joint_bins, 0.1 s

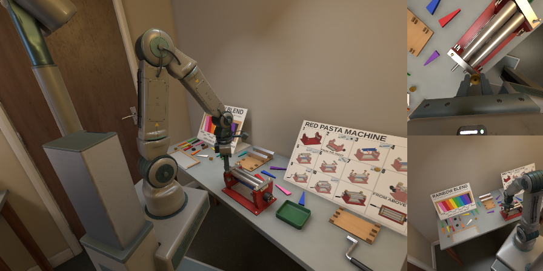R joints 28 6 -6 142 1 32 -145, 306 -168 916, 0 0 -100, -94 -34 0, 23. Torso joints 492. Base. Camera -367 -414 1371, 82 42 -38, 40 -91 -13

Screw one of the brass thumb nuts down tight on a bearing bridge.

128 128 128 128 128 127 128 0 128 128 128 128
